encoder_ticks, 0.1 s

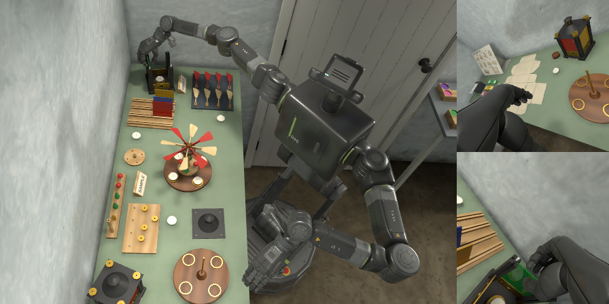R joints 110 105 -122 34 132 -57 -64, 143 -858 161, 2 -1 -100, 94 -34 3, 15, tips 15 32 125, 21 62 126, 4 62 125, -12 62 122, -28 64 109. L joints 86 53 -78 116 59 -81 62, 484 202 287, 0 0 -100, -100 0 0, 96, tips 15 12 123, 21 -106 124, 4 -106 125, -13 -107 122, -28 -104 102. Torso joints 361. Base. Camera 939 374 1521, -45 -37 -81, -74 67 10
3300,3240,665,2435,3551,1402,1324,15,15,32,125,21,62,126,4,62,125,-12,62,122,-28,64,109,3030,2655,1165,3363,2724,1122,2752,96,15,12,123,21,-106,124,4,-106,125,-13,-107,122,-28,-104,102,361,0,0,2048

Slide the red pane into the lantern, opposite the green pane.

3177,3276,851,2530,3465,1384,1403,20,15,30,125,21,64,126,4,65,125,-12,65,122,-28,67,109,3030,2656,1165,3363,2724,1122,2752,96,15,12,123,21,-106,124,4,-106,125,-13,-107,122,-28,-104,102,361,0,0,2048
